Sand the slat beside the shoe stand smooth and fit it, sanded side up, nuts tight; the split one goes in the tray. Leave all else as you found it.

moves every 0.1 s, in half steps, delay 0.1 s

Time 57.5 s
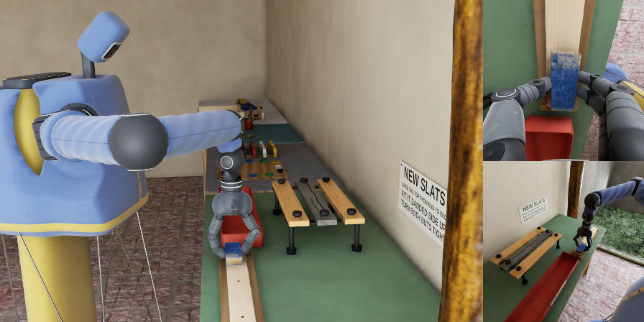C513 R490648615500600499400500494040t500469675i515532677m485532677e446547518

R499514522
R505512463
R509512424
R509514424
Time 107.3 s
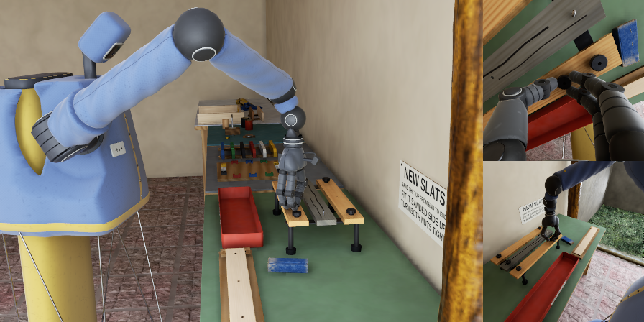C513 R537626649500600500445500417017t500478676i515519678m485516678e474496571

Rt500497500i500503500m500503500
Rt500496500i500504500m500505500
Rt500494500i500507499m500509500
R498498502t500496501i500505500
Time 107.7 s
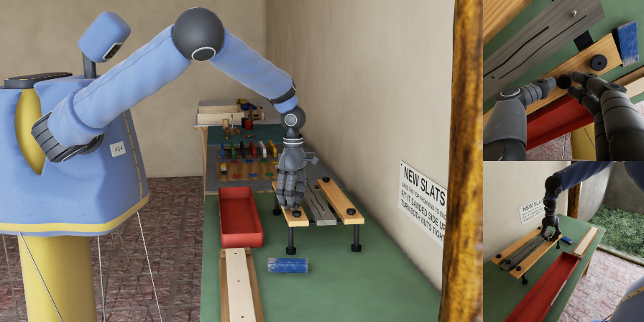C513 R537626649500600500445500417025t500474676i515523678m485520678e474496571

Rt500499501
hold
Rm500501501
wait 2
R498482502
R499468504500502500500
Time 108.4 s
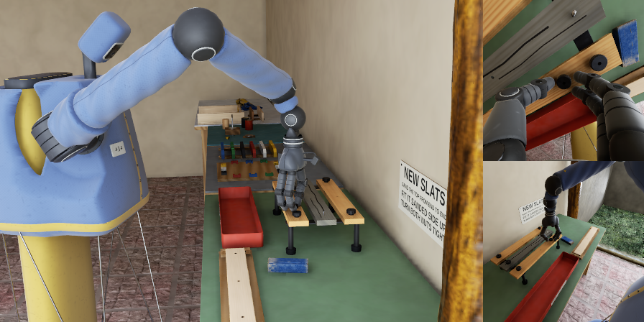C513 R537626649500600500445500417032t500472677i515527678m485527678e474496571

R500460512500512500500
R503464522500528500500
R508476539500554502500e517506522
R510490555500576502500e529518532
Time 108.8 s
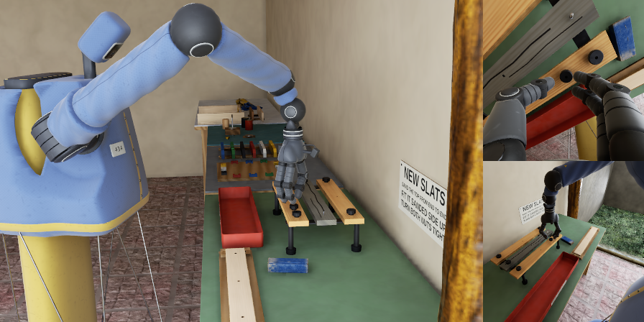C513 R537619651500600500437500422032t500472677i515527678m485527678e473494571

R511500563498588500500
R513500563498590500500
R511496563500590500500
R511498561500590500500e536532537
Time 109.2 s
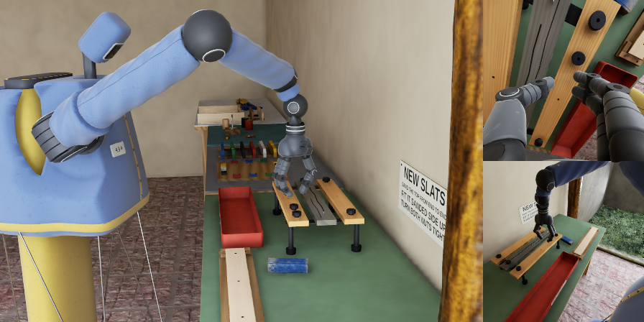C513 R540618663500600500405500470032t500472677i515527678m485527678e479498579

R511498561500590500500e534530540
R511498563500590500500e532530540
R511498561500588500500e530528542
R511498561500586500500e521506551
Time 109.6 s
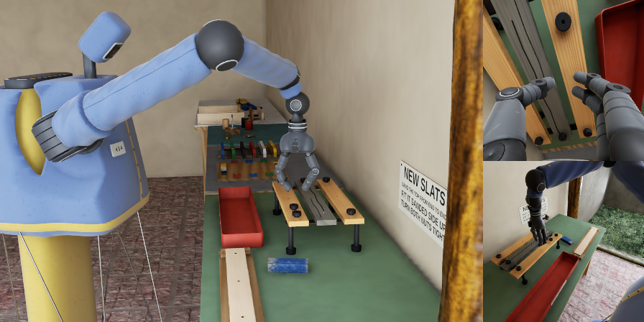C513 R543618675500600500406500534032t500472677i515527678m485527678e486504587

R511498561500586500500e518500556
R513496561500588500500e522510553
R511498561500588500500e516500556
R510498559500586500500e516502554
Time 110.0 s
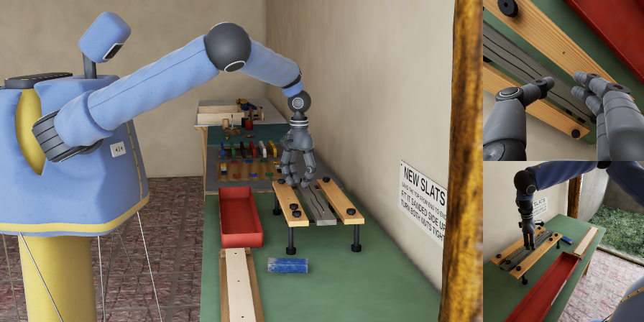C513 R545618688499600500444500583032t500472677i515527678m485527678e490505598

R510498559500586500500e514502557
R510500559500586500500e512502557
R511498561500586498500e514508557
R511498561500588500500e510504559
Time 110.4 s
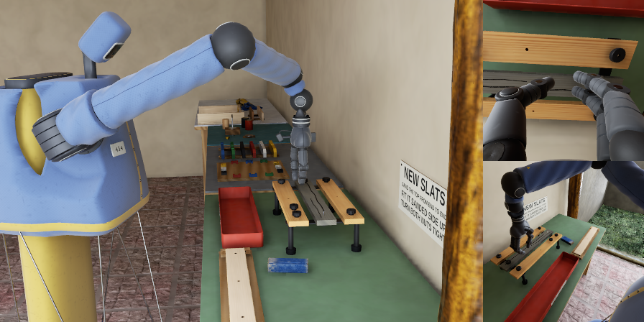C513 R548618700499600500503500600032t500472677i515527678m485527678e492504610

R513498561500590500500e512510559
R511496563500590500500e509506563
R511498563500590500500e511512561
R511498561500590500500e510514559
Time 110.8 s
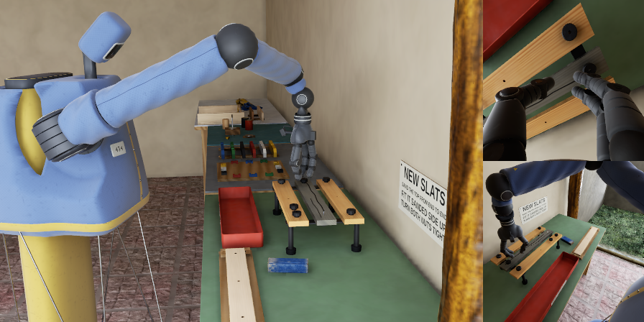C513 R551618712499600500562500578032t500472677i515527678m485527678e494504622

R510500555500580500500e506508556
R506504544500564498500e505508546
R504502526500540498500
hold
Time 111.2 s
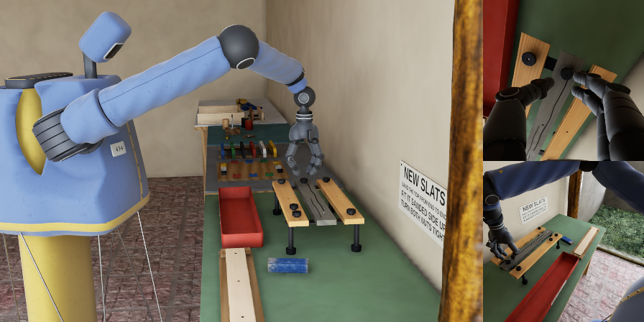C513 R553619723500600500595500532032t500472677i515527678m485527678e495505634

R500498502
hold
hold
hold
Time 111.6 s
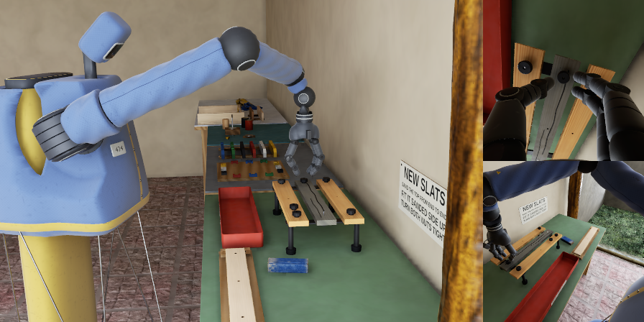C513 R554619725500600500597500526032t500472677i515527678m485527678e496506635

R496498501
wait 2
R498498500
R498502500
R498506500
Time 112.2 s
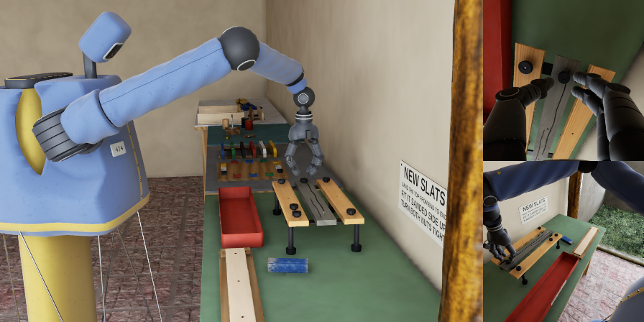C513 R554619725500600500597500526032t500472677i515527678m485527678e496506634

R496510499
R496510499500502500500
R498510500
R498510502
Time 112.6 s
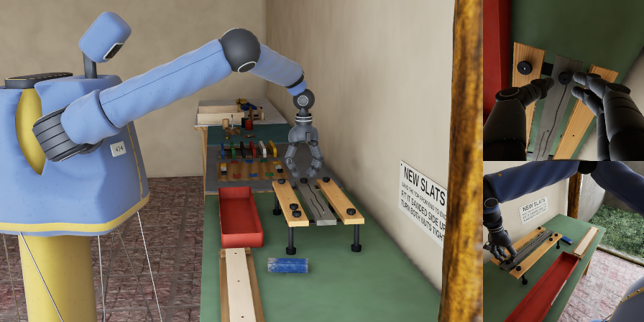C513 R553621724500600500597500525032t500472677i515527678m485527678e496508634

R498510502
R498510500
R498508500
R498508500
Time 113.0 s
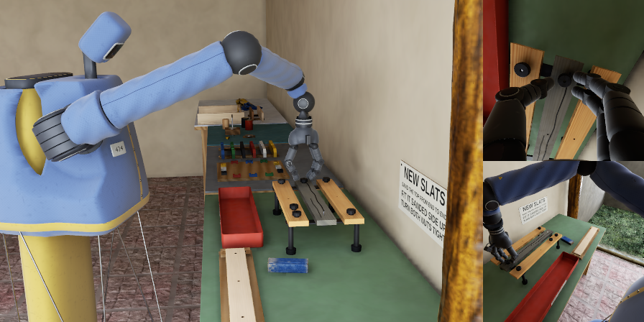C513 R553624724500600500597500525032t500472677i515527678m485527678e497510634

R498510500
R498510502
R498510502
R498498500
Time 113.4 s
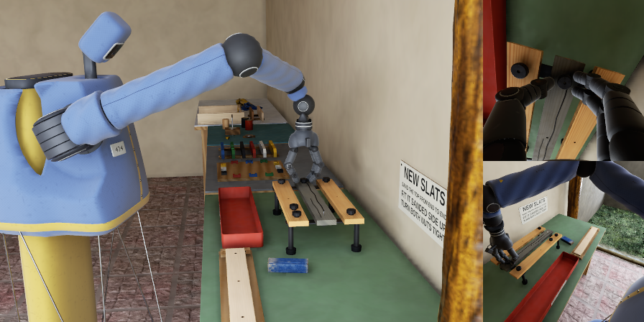C513 R553626724500600500597500525032t500472677i515527678m485527678e498511634

hold
hold
R498498502
hold
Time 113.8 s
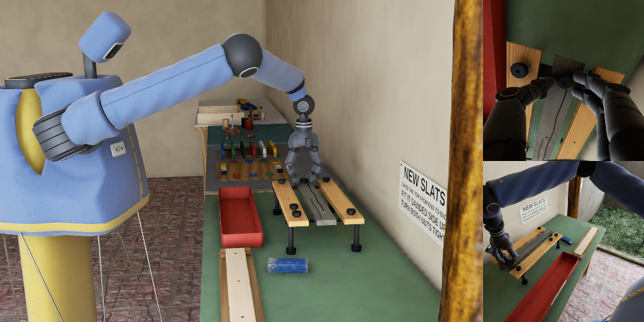C513 R553626724500600500597500525032t500472677i515527678m485527678e498511633

hold
R497498505500502500500t500505500i500495500m500495500
R497496505500506500500i500494500
R497496505t500505500m500494500
Rt500505500i500494500m500494500
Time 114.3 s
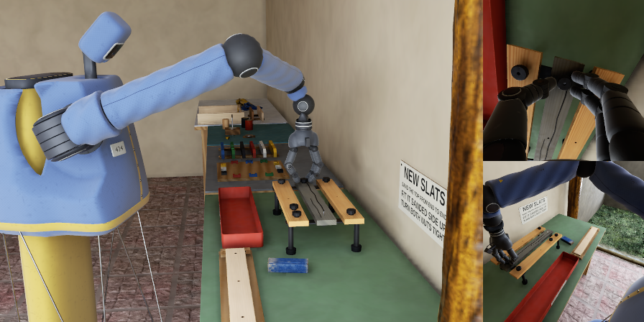C513 R553626725500600500597500523024t500476677i515523678m485523678e498511634

Rt500505500i500494500m500494500
Rt500500499i500494500m500494500
Rt500503499i500498499m500497499
Rt500509496i500494497m500493497
Rt500516495i500491496m500490496
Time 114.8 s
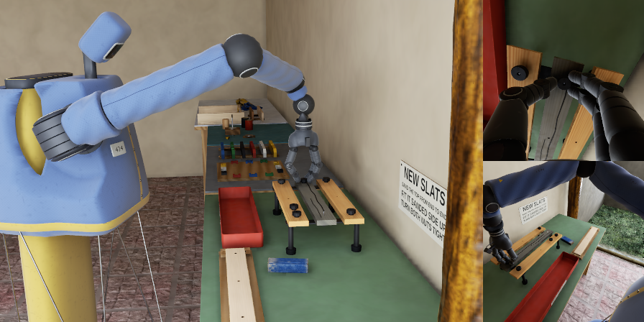C513 R553626725500600500597500523018t500478677i515518678m485519679e498511634

Rt500517494i500489496m500489496
R498498500500494500500m500489496
R498498500500464500500t500515494i500489496
R500498500500428500500e490476518
R500498500500408500500
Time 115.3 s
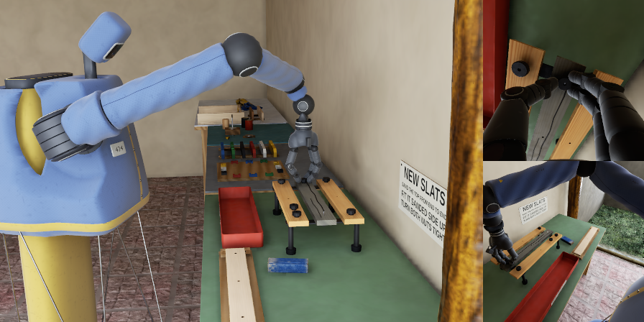C513 R553626725500600500592500538016t500480676i515518678m485519678e497511634

R500496500500406498500
R500498502500406498500e483466523
R500498502500406500500
R500496502500406500500e481466525
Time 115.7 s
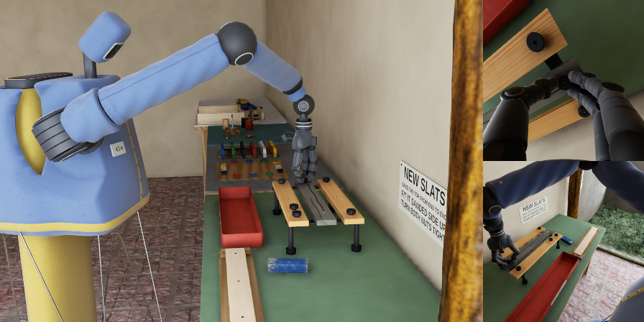C513 R553626724500600500548500588016t500480676i515518678m485518678e494503638

R500498502500406500500
R498498502500406500500e480466527
R498498502502406500500
R498498502502406500500e478468529
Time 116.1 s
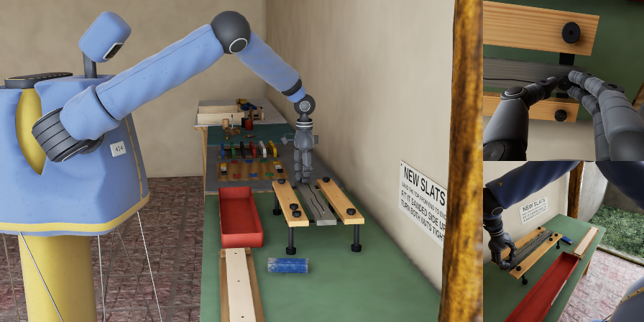C513 R554626724500600500483500598016t500480677i515518678m485518678e490495643

R498498502500406498500
R499498504500406498500
R499498504500406500500
R498498502502406500500e479476535
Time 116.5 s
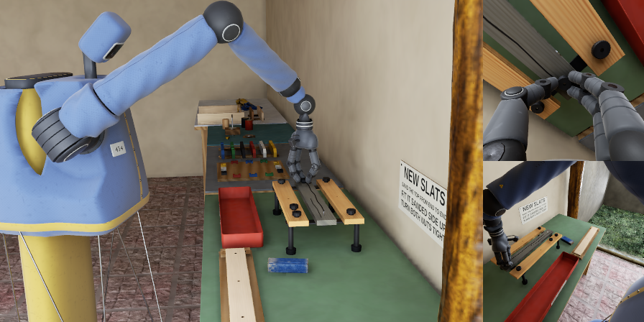C513 R554626725500600500425500566016t500480676i515518678m485518678e485488649

R498498502502406500500
R496498503502408500500
R496500503500410500500e494496517
R496498503500410498500e504506501
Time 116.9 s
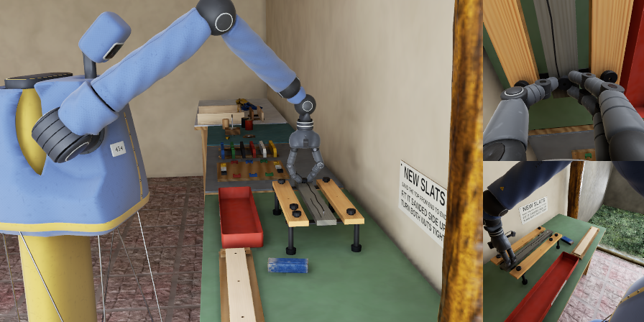C513 R554626725500600500400500505016t500479676i515518678m485518678e479482656

R496500503502410500500e506508497
R496500503502410500500e506508499
R496498503500410500500e508510497
R496500503500412500500e506508499
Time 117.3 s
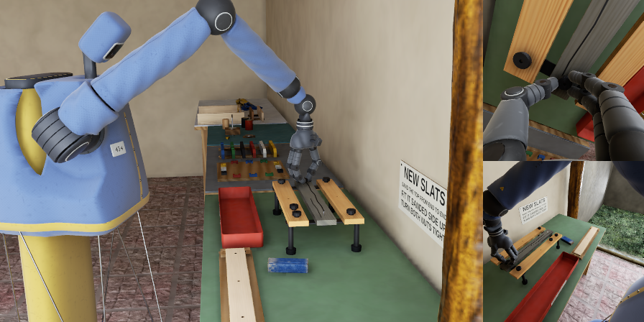C513 R554626725500600500417500444016t500480676i515518678m485518678e479482657

R496500503500412500500e506508499
R494498503502410500500e506508497
R494500501502410500500e506508497
R496498501500412500500e506506497
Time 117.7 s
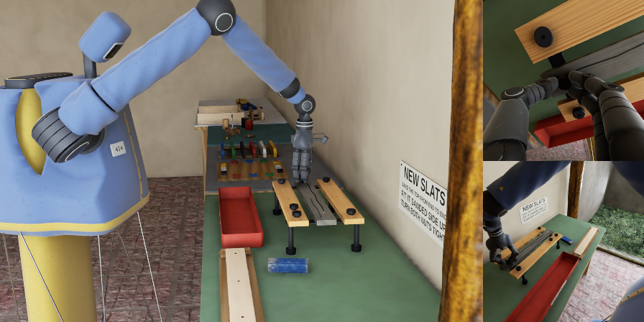C513 R554626726500600500467500405016t500480676i515518678m485518678e479482657

R496498501500410500500e508508497
R496500501502410500500e506508497
R496500501502412500500e500502502
R496498501500412500500t500509497i500493498m500493498e504506499
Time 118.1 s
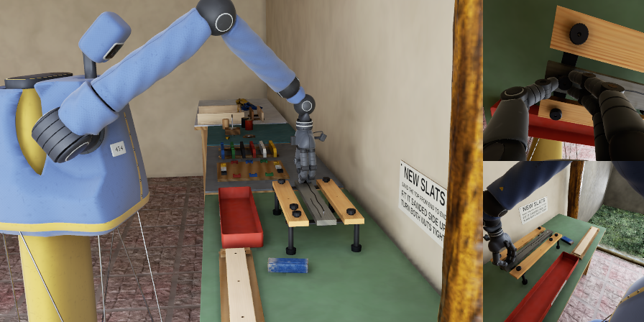C513 R554626726500600500531500405016t500480676i515518678m485518678e479482657

R496500501500410500500t500502500i500499500m500499500e506508497
R496500501502420500500t500499500i500501500m500501500e505508495
R496498501500454500500t500497500i500502500m500502500e509510493
R498500500500484500500t500496500i500503500m500503500
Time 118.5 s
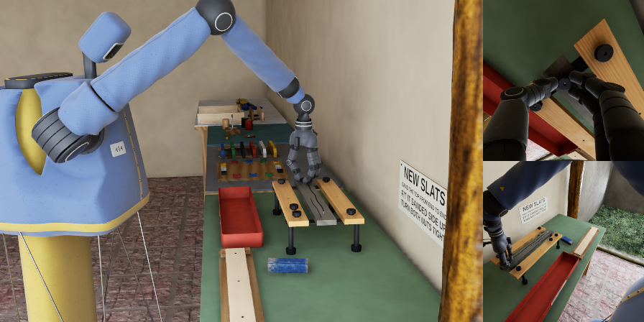C513 R553625725500600500578500438019t500478677i515520678m485520679e479482657

Rt500495500i500505500m500505500
Rt500497500m500505500
Ri500504500m500505500
Ri500503500m500504500
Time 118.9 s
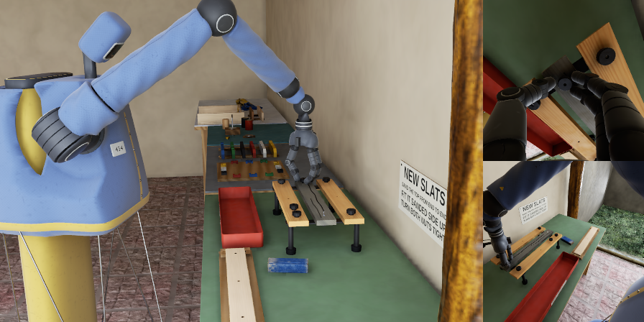C513 R553626725500600500580500440028t500474677i515524678m485524678e480483656

R498498500500512500500e516518484
R500494498500544500500i500501500m500501500e541548448
R501492496500576500500i500499500m500499500e551564434
R501494494500592500500i500499500e543558447
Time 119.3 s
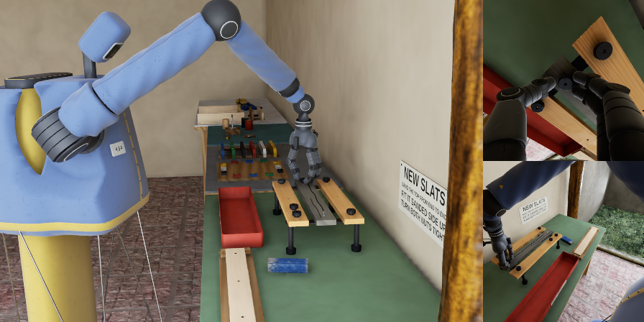C513 R553625725500600500566500425030t500474677i515526678m485527678e483487651

R498496498498594500500
R496496503498594500500m500499500
R499496504498592500500
R500498502498594500500
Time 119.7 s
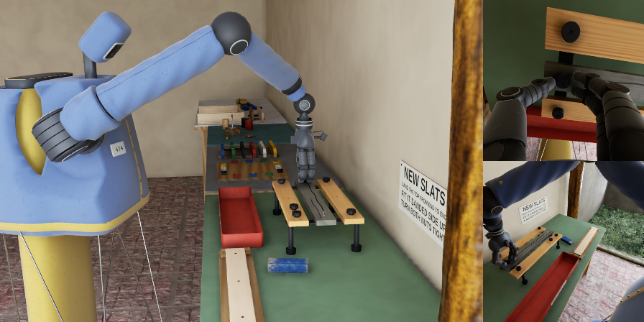C513 R553625725500600500504500400030t500474677i515525678m485525678e490496642

R500500502498592500500
R498500500500594500500
R498498500500592500500e514530488
R498496500498590500500
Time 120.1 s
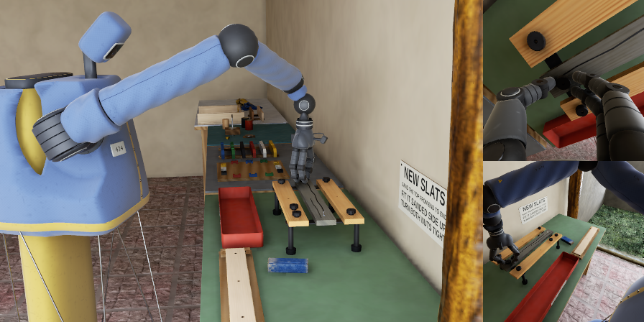C513 R554625725500600501441500419029t500474677i515525678m485525678e495504637

R498498502498590500500e512528496
R498500502500592500500
R500498502500592500500
R498498500498592500500
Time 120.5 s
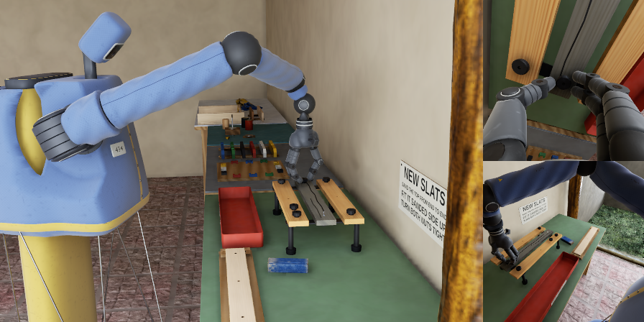C513 R554625725500600500404500472029t500474677i515525678m485525678e497510634

R498498500498592500500
R498498500500592500500e504510499
R498498500500590500500e500500502
R498496500500590500500
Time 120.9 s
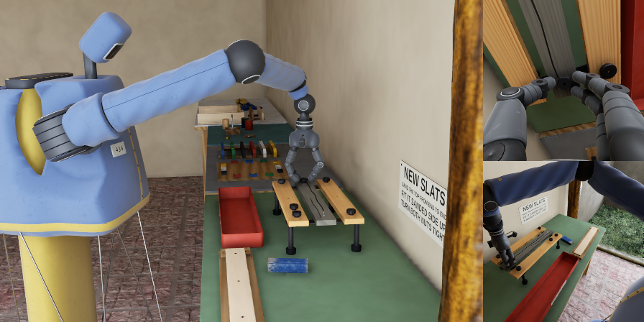C513 R554625724500600500407500537029t500474677i515525678m485525678e499515633

R496498501500588502500e508518499
R500500498500588502500e501498506
R498498500498588500500e497494508
R496498503498588500500e502508502
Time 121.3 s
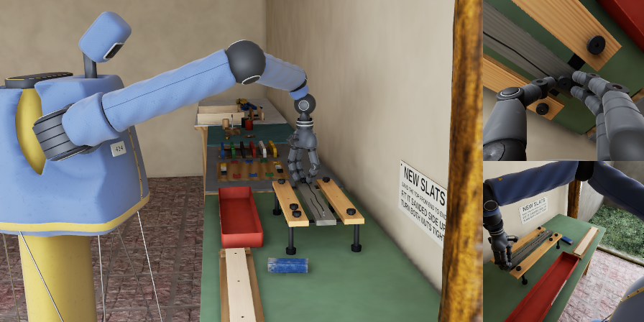C513 R554625724500600500447500585029t500474677i515525678m485525678e499516632

R496498503500590500500e500502502
R500496500500590500500
R498498500500588500500e500502502
R498498500500588500500e500500502
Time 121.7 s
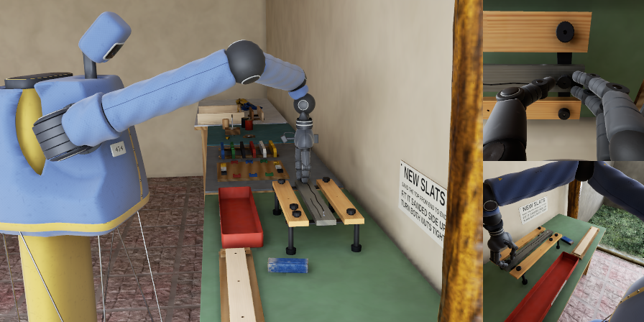C513 R554625725500600500508500600029t500474677i515525678m485525678e499516632

R498496500500588500500e502504502
R496498503500588502500e500502502
R496502501500590500500e502506502
R496500501500590500500t500505500i500495500m500495500
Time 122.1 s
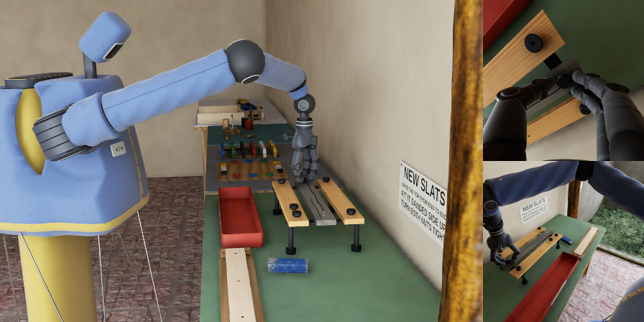C513 R554625724500600500566500575029t500474677i515525678m485525678e499515632

R496502501500590500500e509526495
R496502501500574500500t500505500i500495500m500495500e501502504
R496498503500542500500t500501500i500495500m500495500
Ri500499500m500495500
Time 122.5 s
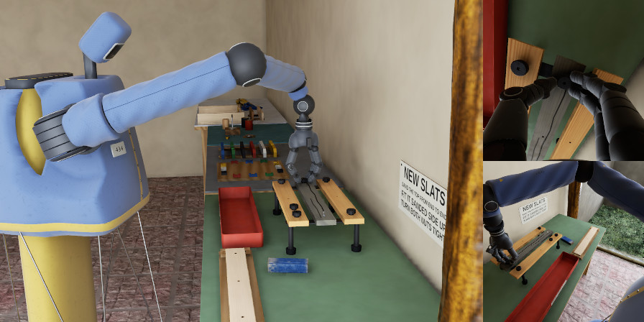C513 R553626724500600500596500527021t500478677i515521678m485520678e500517632

Rm500495500
Rt500502499i500498499m500499499
R498498502500486500500t500507497i500494498m500497498e492478513
R498498500500452500500t500511496i500491497m500494497e481450525
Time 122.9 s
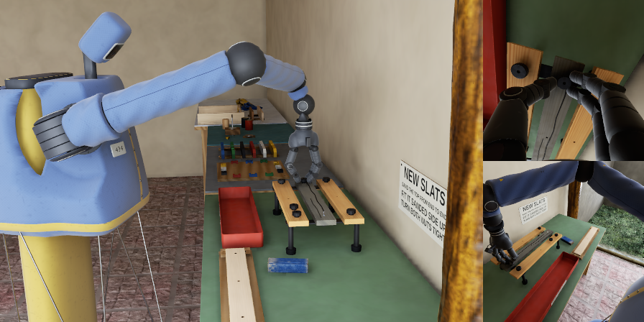C513 R553626724500600500597500526019t500477677i515520678m485517678e500517632

R498496500500422500500t500512496i500491497m500493498
R500496500500410500500i500491497m500493498
R500498500500408500500t500512495i500489496m500491497
R500496502500410498500t500514495i500488496m500490497
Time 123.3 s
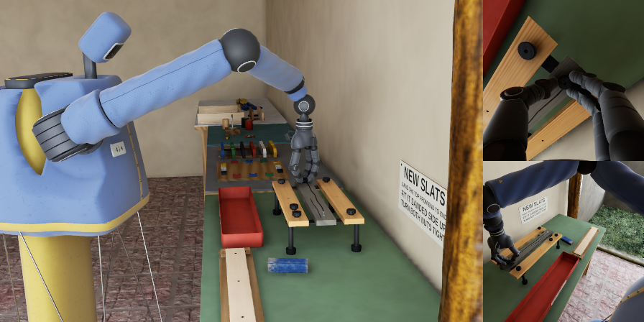C513 R554626724500600500569500572016t500479676i515519678m485517678e496508635

R500496502502408498500
R498496502502408500500
R498496502500406500500e483468525
R498498502500406500500
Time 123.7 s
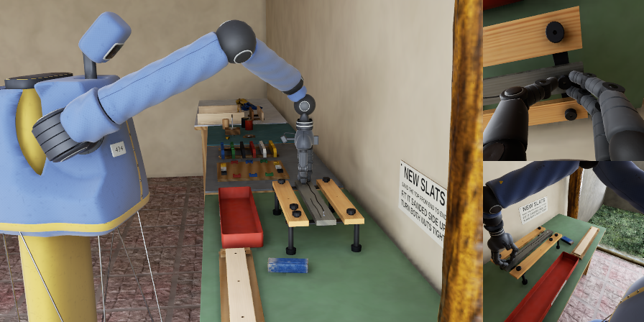C513 R554626724500600500511500599016t500480676i515519678m485516678e493502638

R498498502500406500500e480466531
R498498502500406500500
R498498502500406498500
R496498503502406498500e478470531
